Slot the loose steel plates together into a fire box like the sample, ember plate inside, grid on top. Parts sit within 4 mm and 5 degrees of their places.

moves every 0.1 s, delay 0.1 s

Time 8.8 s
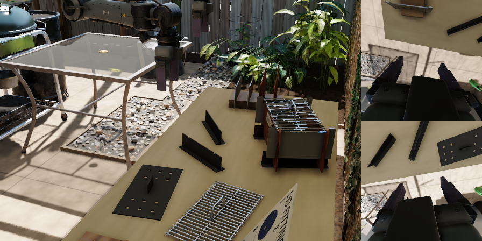C524 R492604559500600500465500406094e416548607 L523585666500600500465500406094e454549722

hold
B500500505
B500500518
B500500534
B500500549
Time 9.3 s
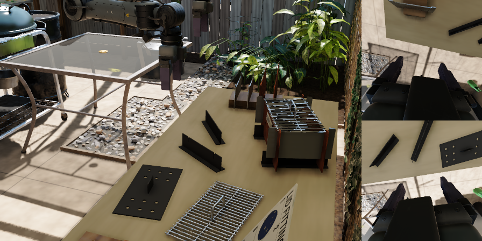C524 R497604562500600500469500405094e417548607 L524585671500600500469500405094e453549723

B500500559
B500500564
B500500563
B500500557
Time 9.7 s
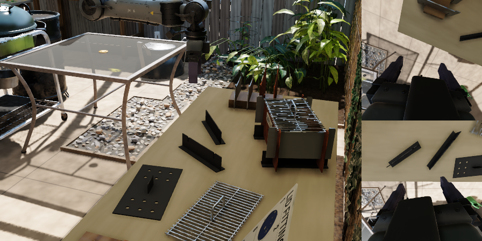C524 R517604580500600500487500401094e430548609 L524585692500600500486500401094e445549730

B500500546
B500500533
B500500516
hold
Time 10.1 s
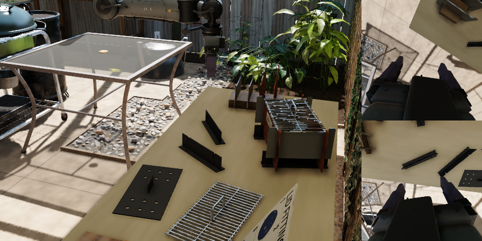C524 R529604595500600500499500400094e440548613 L521585707500600500499500400094e437549735

hold
R498502492500504500460 B500500501
R497505485500509500460
R495508477500514500460
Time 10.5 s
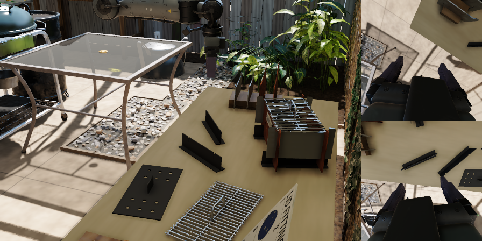C524 R529605593500600500495500400094e440548613 L521585707500600500500500400094e437549735

R494509471500517500500
R493510468500518500500
R493510468500518500460
R494510469499518500466
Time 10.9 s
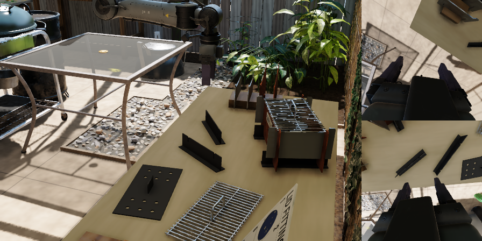C524 R526609580500600501470500405057e441548611 L521585707500600500500500400094e437549735

R493510469499518500500
R493510468500518500500
R493510468500518500500
R494510469499517500500
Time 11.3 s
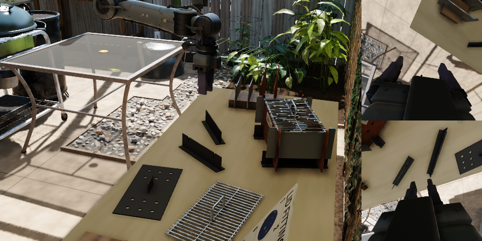C524 R523614566499600501444500417030e443547607 L521585707500600500500500400094e437549735

R493510469499517500500
R493510470500518500500
R494509472500516500500
R496507478499512500500
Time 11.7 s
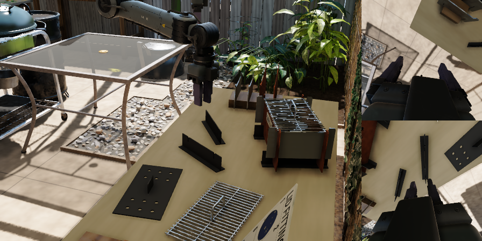C524 R520618552499600501424500435030e446545602 L521585707500600500500500400094e437549735

R497504486499508499500
R498502494500504500500
hold
hold
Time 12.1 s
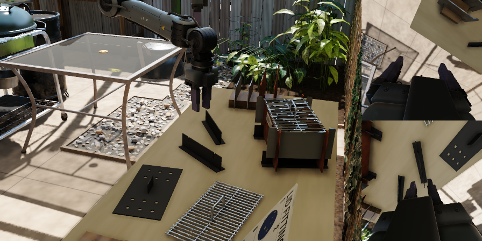C524 R518620547500600500418500443030e448544600 L521585707500600500500500400094e437549735

hold
R500501500
R500504500e499504501 L500504500e500504500
R500511500e499512501 L500511500e500511500
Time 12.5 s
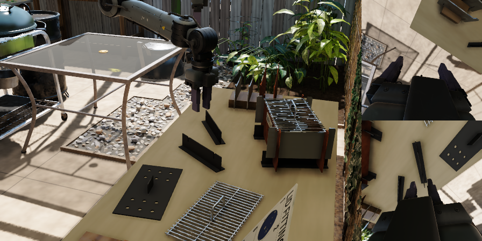C524 R519620547499600500418500443030e448544600 L521585707500600500500500400094e437549735

R500518500e499518501 L499518500e500518500
R500523500e500520500 L500523500e499521500
R500525500e501520500 L500526500e499521500
R500524500e501520500 L500524500e499520500
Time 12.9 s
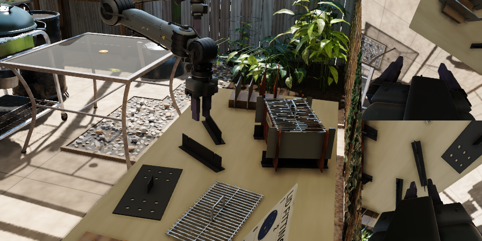C524 R518629547499600500418500443030e449550599 L521594707500600500500500400094e437556735

R500521500e500520501 L500521500e500520500
R500519500e499520501 L501519500e500520500
R501519500e499520501 L500519500e500520500
R500520500e500520500 L500520500e500520500
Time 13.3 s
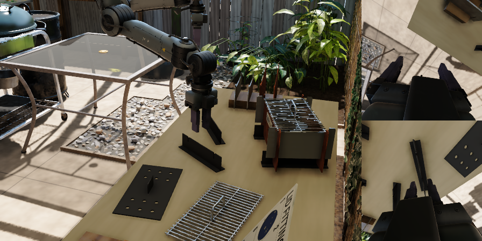C524 R518639547500600500418500443030e449559599 L521604707500600500500500400094e436565735

R500519500e499521501 L500520500e500520500
R500516500e498521501 L500516500e501520500
R500511500e498519501 L500510500e501517500
hold
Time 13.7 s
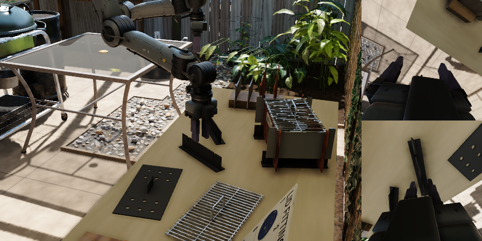C524 R518647547499600500418500443030e449569599 L521612707500600500500500400094e437574735

hold
hold
hold
hold
R500510501
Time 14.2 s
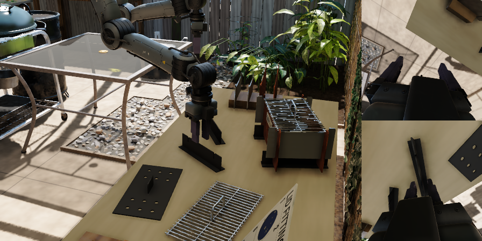C524 R519647547500600500418500443030e448571600 L521612707500600500500500400094e437577735

R500520501500500499500
R500524501
R500524501
R500521500
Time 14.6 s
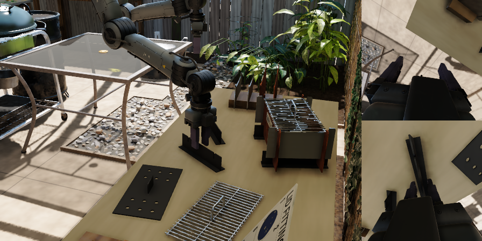C524 R518654547500600500418500443030e450570599 L521612707500600500500500400094e437577735

R501516500
R500509500
hold
hold
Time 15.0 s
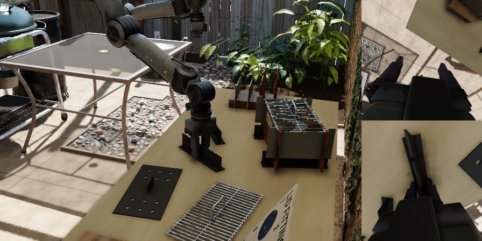C524 R519661547500600500418500443030e453568597 L521612707500600500500500400094e437577735

R500500500500500500470
hold
hold
hold
hold
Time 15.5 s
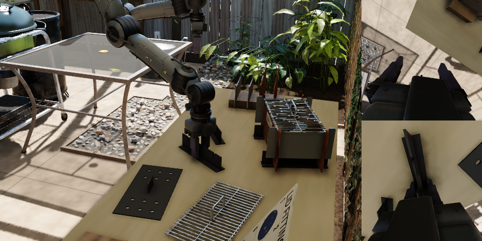C524 R518661547500600500418500443026e453568597 L521612707500600500500500400094e437577735

hold
hold
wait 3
R500491502500499500500
R498483504500498500500
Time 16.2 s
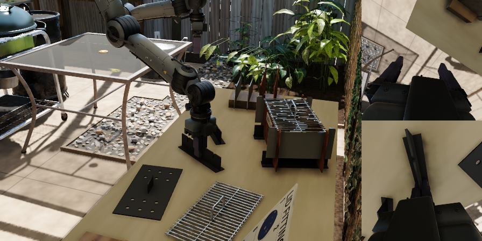C524 R518661547500600500418500443007e453568597 L521612707500600500500500400094e437577735

R495485511500495500500
R492490518500491500500
R488496526500488500500
R486499530500486500500
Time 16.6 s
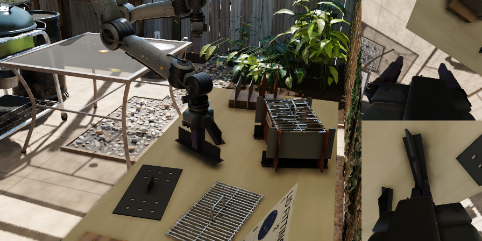C524 R516656552500600500423500437007e446572602 L521612707500600500500500400094e437577735

R486500531500486500500
R488500528500488500500
R491499520500491501500
R494499512500494501500
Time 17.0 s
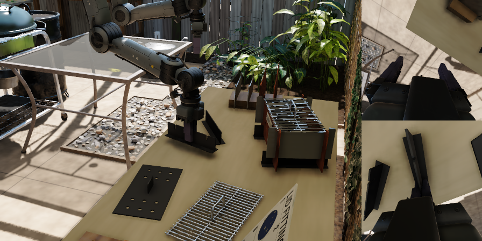C524 R510656566500600500437500422007e435577610 L521613707500600500500500400094e437577735

R498499505500497500500
hold
hold
hold
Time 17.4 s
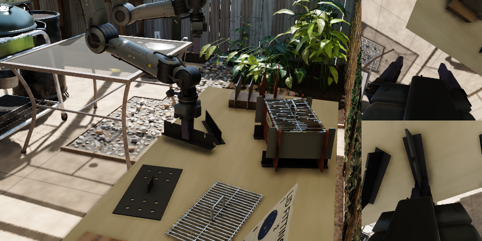C524 R508656569500600500442500419007e432577612 L521613707500600500500500400094e437577735

R500499500
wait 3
R501505500500499500500
R501512500
R501512500
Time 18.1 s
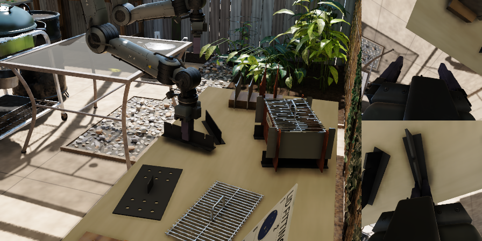C524 R508658570500600500442500418007e432577612 L521613707500600500500500400094e437577735

R500508500500500499500
R500504500
hold
hold
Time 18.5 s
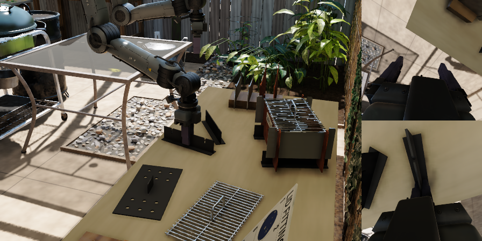C524 R509661570500600500442500418007e434577611 L521613707500600500500500400094e437577735

R500501500500500500523
hold
hold
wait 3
R500500500
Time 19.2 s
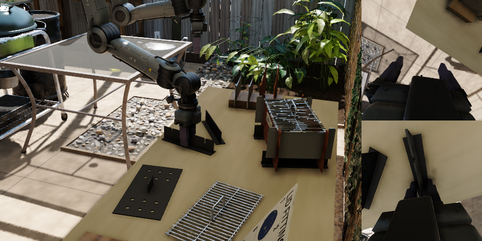C524 R509662570500600500442500418030e434577611 L521613707500600500500500400094e437577735

hold
R501494500
R501483501500501500500
R502475503500502500500
R502472503500502500500
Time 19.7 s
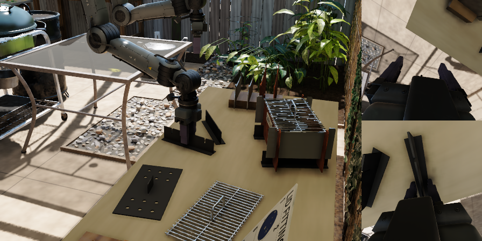C524 R509658570501600500442500419030e433577612 L521613707500600500500500400094e437577735

R504476504500504500500
R506483507500506501500
R510489512500509501500
R514489516500513500500
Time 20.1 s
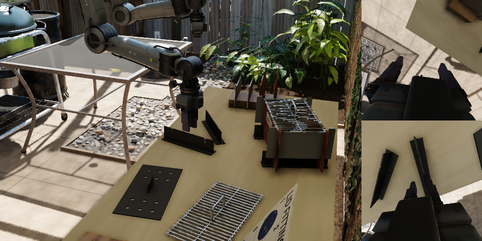C524 R511648572500600500437500422030e431578613 L521613707500600500500500400094e437577735

R517491519500515500500
R518495521500516500500
R518498521500516500500
R518499521501516500500
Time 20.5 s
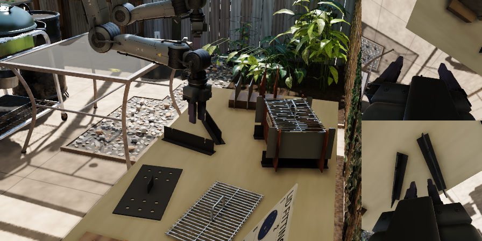C524 R518644580500600499421500438030e435577613 L521613707500600500500500400094e437577735

R519501521501516500500
R519503521500517500500
R517505520500516500500
R516506519500515500500
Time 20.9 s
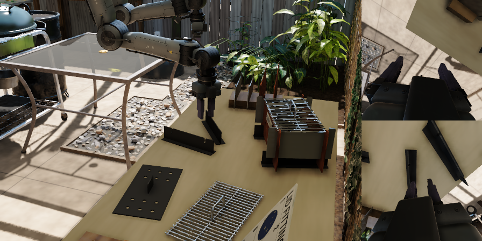C524 R526645589500600500408500461030e442575616 L521613707500600500500500400094e437577735

R514505516500513500500
R510503512500509500500
R505502506500505500500
R502501502
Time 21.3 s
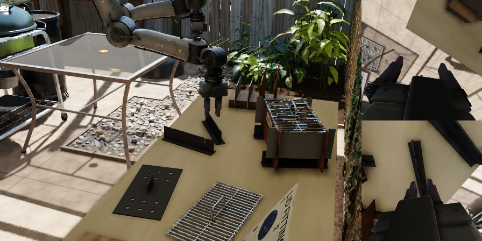C524 R532647597500600500402500479030e449573619 L521612707500600500500500400094e437577735

hold
hold
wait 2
R500510501
R500520502500500499500
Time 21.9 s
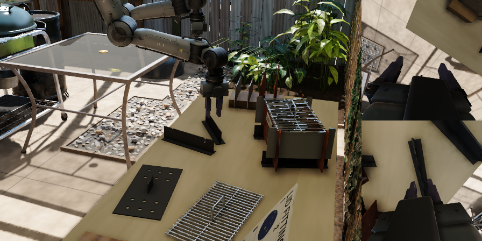C524 R533647597500600500402500481030e450573619 L521613707500600500500500400094e437577735

R500523501
R500523500
R501520500
R501516500
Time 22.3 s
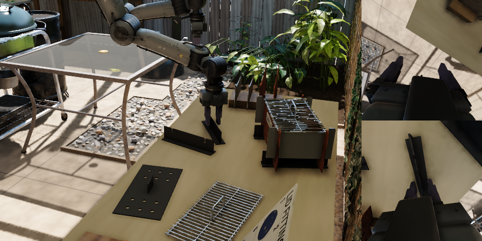C524 R533657597500600500402500481030e453571621 L521613707500600500500500400094e437577735

R500509500
hold
hold
R500500500500500500470
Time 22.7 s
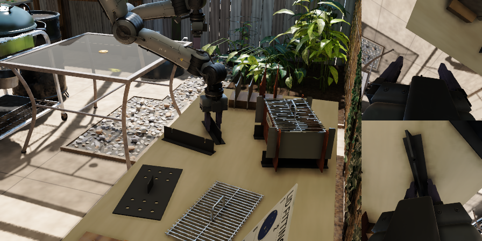C524 R533661597500600500402501481030e455570621 L521613707500600500500500400094e437577735

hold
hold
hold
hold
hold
